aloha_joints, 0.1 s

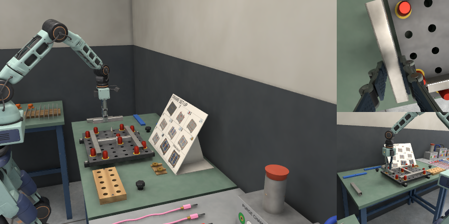R joints -7 42 20 96 -19 46 39, 519 199 912, 1 0 -100, -5 -100 0, 24. Torso joints 390. Base. Camera 215 -1489 1454, 37 88 -29, 92 -39 -1
[-0.127, 0.727, 0.356, 1.671, -0.328, 0.796, 0.677, 0.18, 0.390, 0.000, 0.000, 0.000]

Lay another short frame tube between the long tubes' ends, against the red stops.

[-0.050, 0.680, 0.355, 1.741, -0.319, 0.776, 0.610, 0.00, 0.390, 0.000, 0.000, 0.000]
